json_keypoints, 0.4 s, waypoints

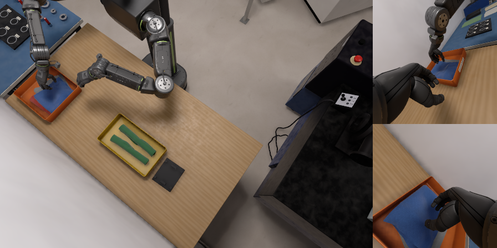R 619 -108 937, -6 -1 -100, 99 16 -6, 30, tips 13 18 105, 18 61 105, 3 61 105, -11 61 103, -23 63 92. L 485 65 1001, 2 -24 -97, -77 62 -17, 25, tips 13 -21 104, 17 -58 105, 3 -58 105, -10 -58 102, -23 -60 91. Base. Camera 591 826 2095, -22 -18 -96, -63 77 0
{"right": {"points": [625.7, -106.9, 1056.4, 594.2, -111.8, 938.0, 643.8, -103.7, 935.1], "thumb": [12.5, 17.9, 104.7], "index": [18.0, 60.6, 105.4], "middle": [2.9, 61.1, 105.1], "ring": [-10.6, 61.3, 102.6], "little": [-22.9, 62.7, 91.5]}, "left": {"points": [482.7, 94.6, 1117.9, 468.0, 79.2, 997.7, 502.3, 51.7, 1005.3], "thumb": [12.7, -20.6, 104.3], "index": [17.4, -57.6, 105.2], "middle": [3.4, -58.0, 105.4], "ring": [-10.3, -58.4, 102.3], "little": [-23.0, -60.1, 91.3]}, "base": [0.0, 0.0, 0.000]}

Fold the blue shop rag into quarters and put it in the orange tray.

{"right": {"points": [625.5, -106.9, 1056.5, 593.8, -111.7, 938.1, 643.6, -103.6, 935.3], "thumb": [12.1, 17.2, 104.0], "middle": [3.0, 61.2, 105.1], "little": [-23.4, 62.4, 92.2]}, "left": {"points": [485.5, 73.2, 1118.1, 470.2, 58.0, 997.9, 503.5, 29.2, 1005.6], "thumb": [12.6, -19.8, 104.5], "index": [17.4, -58.2, 105.2], "middle": [3.3, -58.4, 105.2], "little": [-23.0, -60.2, 91.2]}, "base": [0.0, 0.0, 0.038]}
